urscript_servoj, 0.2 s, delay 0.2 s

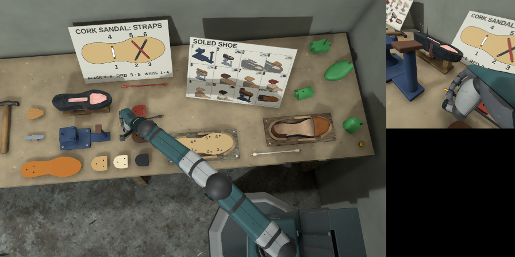R joints 45 57 56 22 37, 643 -543 29, 41 10 -90, 27 -96 1, 1, tips 18 35 106, 19 57 108, 6 45 63. Torso joints 481. Base. Camera 369 -84 1482, -2 -28 -96, -100 6 0
servoj([0.7904, 0.9963, 0.9854, 0.3840, 0.6543])
rq_move(252)
set_thumb([0.018, 0.035, 0.106])
set_index([0.019, 0.057, 0.108])
set_middle([0.006, 0.045, 0.063])
set_torso([0.481])
set_base([0.000, 0.000, 0.0000])

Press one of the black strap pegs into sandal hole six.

servoj([0.7940, 0.7010, 1.3678, 0.2493, 0.3881])
rq_move(255)
set_thumb([0.020, 0.047, 0.099])
set_index([0.022, 0.044, 0.100])
set_base([0.000, 0.000, 0.0004])
